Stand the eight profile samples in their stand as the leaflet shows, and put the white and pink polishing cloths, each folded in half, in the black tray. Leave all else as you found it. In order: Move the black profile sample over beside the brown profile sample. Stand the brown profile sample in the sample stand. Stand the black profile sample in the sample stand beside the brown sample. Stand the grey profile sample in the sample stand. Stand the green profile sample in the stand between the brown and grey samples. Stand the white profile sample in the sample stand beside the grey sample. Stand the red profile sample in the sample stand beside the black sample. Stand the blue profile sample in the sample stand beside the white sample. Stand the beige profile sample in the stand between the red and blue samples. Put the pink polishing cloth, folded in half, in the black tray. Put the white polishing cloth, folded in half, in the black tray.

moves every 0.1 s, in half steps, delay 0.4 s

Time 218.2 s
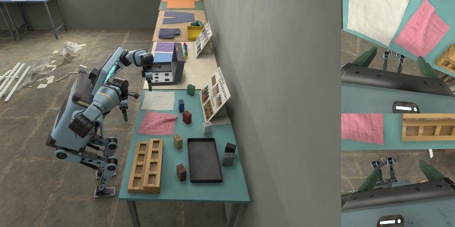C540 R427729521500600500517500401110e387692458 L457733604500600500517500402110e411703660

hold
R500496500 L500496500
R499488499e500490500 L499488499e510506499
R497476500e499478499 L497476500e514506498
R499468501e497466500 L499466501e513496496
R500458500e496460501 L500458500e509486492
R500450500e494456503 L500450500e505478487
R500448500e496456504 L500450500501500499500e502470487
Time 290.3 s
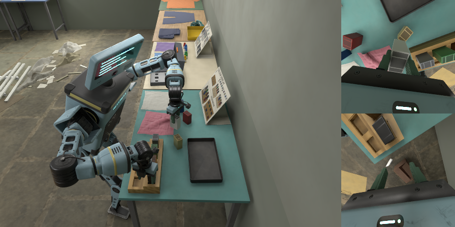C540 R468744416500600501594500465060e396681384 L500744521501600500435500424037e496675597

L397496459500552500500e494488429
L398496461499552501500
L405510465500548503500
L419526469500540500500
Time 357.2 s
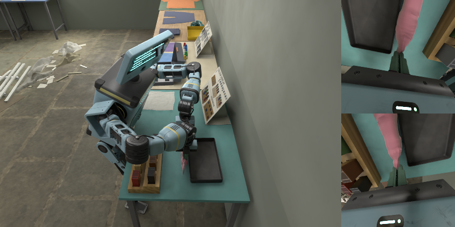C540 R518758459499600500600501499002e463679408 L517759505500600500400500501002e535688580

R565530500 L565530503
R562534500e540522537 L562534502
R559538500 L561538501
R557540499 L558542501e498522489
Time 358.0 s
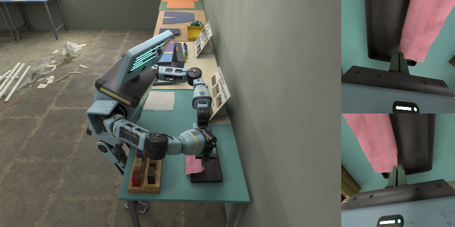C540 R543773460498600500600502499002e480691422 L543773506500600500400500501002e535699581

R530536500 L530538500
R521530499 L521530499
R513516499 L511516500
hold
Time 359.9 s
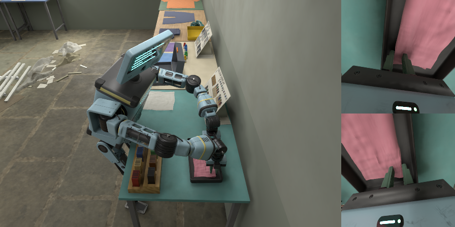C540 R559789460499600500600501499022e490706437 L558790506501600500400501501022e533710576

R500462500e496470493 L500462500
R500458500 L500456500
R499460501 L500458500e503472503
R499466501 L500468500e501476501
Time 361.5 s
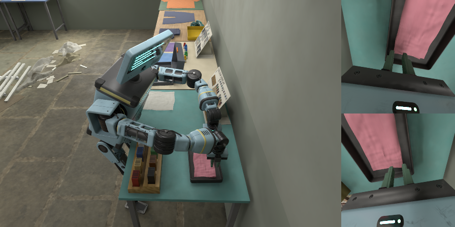C540 R559773460499600500600501499022e489697434 L559774506501600500400501501022e535701578

R457488580497518500500 L485492593501522501500
R453514587497520500500 L483518600501524501505
R451528589500520500500 L483532603501524501500
R453528587500520500504 L483530603501524501500
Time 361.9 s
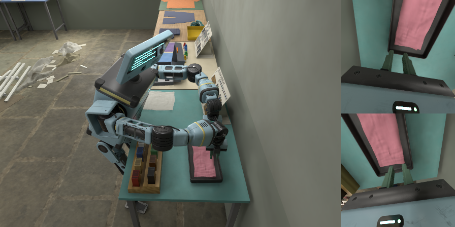C540 R556759465500600500600500495024e487688432 L557760512501600500400501505025e536693583

R451526589500522500500e517494533 L482530601500522500500e482506596
R451526589500522500503e520492539 L482532601500522500505e477506592
R453526590499520499500 L483530600501524501500e471510592
R453528590499520499500 L483530600501524501500e465512589
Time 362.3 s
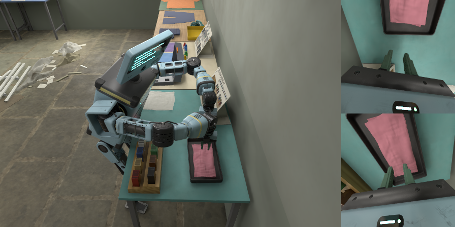C540 R546762484500600500598500481030e488685434 L554763534501600500403500523030e536693605

R453526587500522500500 L485526596501522501500e461510582
R451528586500520500504 L484526586501520501503e462510571
R456524582500518497500 L489520565500514500500
R460524575500518497500 L493514542500510500500
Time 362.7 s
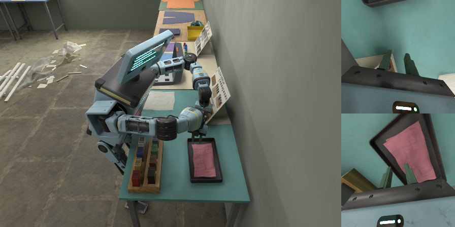C540 R534767504500600499594499466033e492684442 L550770556500600500408500540035e531695626

R471516557500514500500 L496506520
R480510537500508500500 L500502506
R491506517500504500500
R497502506
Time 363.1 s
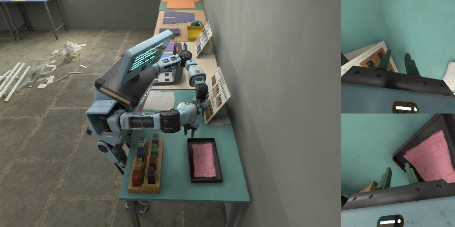C540 R523773523501600500588499452037e496685455 L547775573500600500415500552038e523697642

R500500500
hold
B499500501
B496503506
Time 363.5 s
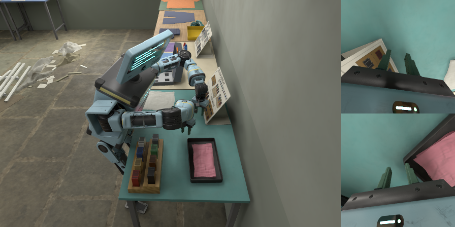C540 R519775530501600499585499447037e498686462 L547775574500600500415500553038e521697644

B489509517
B481516530
B473521541
B467525550
B462529557
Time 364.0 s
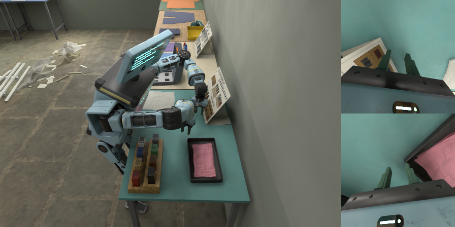C540 R519775532500600500586500448037e498686463 L546775576500600501415500552038e520697645

B459531562
B457531565
B457531565
B459530562
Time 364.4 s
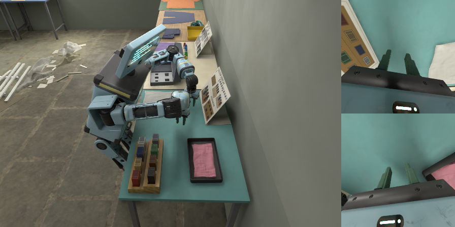C540 R510775558500600500592499460037e498686484 L531775606500600500408500540038e499697667

B463528556
B469524548
B475519539
B482514529
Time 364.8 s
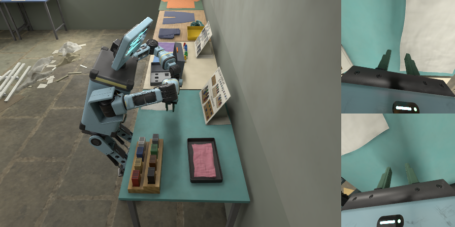C540 R489775593501600500598499479037e493686517 L500775644500600500402500521038e458697697

B489508517
hold
hold
hold
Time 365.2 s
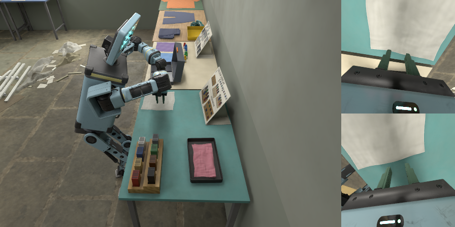C540 R471775615501600499600499493037e485686543 L475775667500600500400500508038e423697715

hold
hold
hold
hold
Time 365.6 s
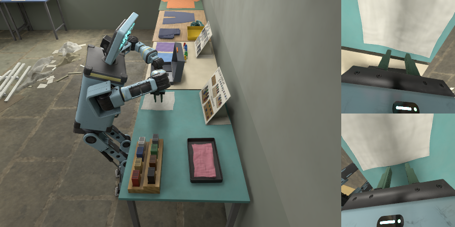C540 R469775617501600500600499494037e482686547 L472775669500600500400500506038e416697718

hold
R493516504500504500500 L496516496500504500500
R484532506501508501500 L490534493500508500500
R480554508500508503500 L488556490500508500500
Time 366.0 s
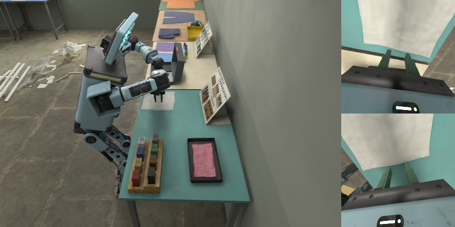C540 R469775617501600500600499494037e483686547 L472775669500600500400500506038e416697718

R481566506500508503500 L489566488499508501500
R487560504500506500500e495534518 L493560493499506501500
R494544503e495522515 L497544497
R499522501e497512506 L499524499
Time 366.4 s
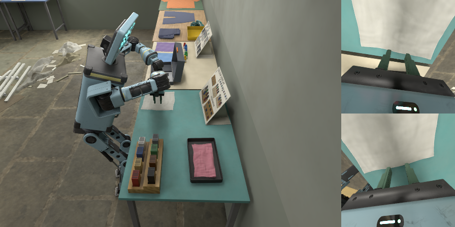C540 R467780618500600500600500491037e482689548 L471780668500600500400500510038e416699718

Re500504500
R501500499
hold
hold
